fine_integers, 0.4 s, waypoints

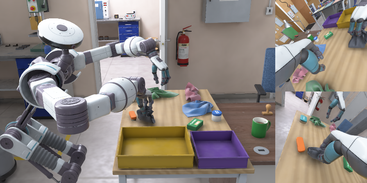R 619 -99 86, 5 9 -99, 47 88 11, 8, tips 20 44 153, 29 72 154, 6 74 154. L 721 160 166, 0 0 -100, -76 64 0, 24, tips 22 -36 153, 30 -80 155, 6 -80 155. Base. Camera 621 -1490 757, -3 93 -37, 100 2 -3
61927,-9893,8645,7589,30149,1598,841,2020,4436,15251,2878,7196,15411,594,7438,15360,72078,15951,16615,-13239,28482,55,2413,2163,-3593,15308,2957,-8044,15494,569,-8048,15455,0,0,0

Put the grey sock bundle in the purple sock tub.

66043,-10632,16529,9754,29435,1612,0,2401,7010,14222,2879,5447,14723,655,6724,15080,72071,15925,16620,-13238,28482,52,2443,2175,-3557,15316,2960,-8038,15496,571,-8130,15489,2,2,1
